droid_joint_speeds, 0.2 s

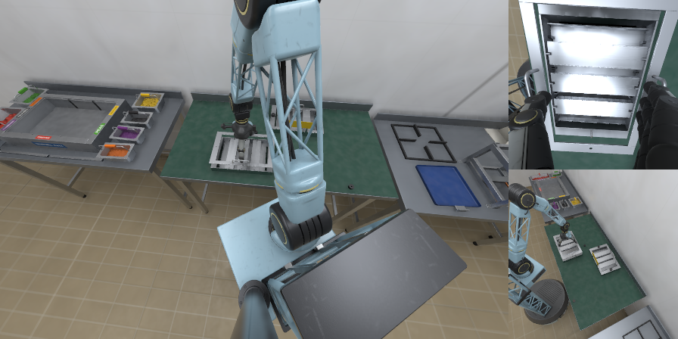R joints 3 25 -2 128 4 28 23, 554 -35 106, -1 2 -100, 86 -52 -2, 152, tips 0 -88 176, 30 95 176, 0 96 176, -30 96 176. Torso joints 551. Base. Camera 1 173 836, 46 -23 -86, -44 -90 0

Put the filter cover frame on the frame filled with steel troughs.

[-0.01, 0.01, 0.00, 0.00, 0.00, -0.01, 0.01, 0.00, 0.000, 0.000, 0.000, 0.000, 0.000, 0.000, 0.000, 0.000, 0.000, 0.000, 0.000, 0.000, 0.000, 0.000, 0.000, 0.00]
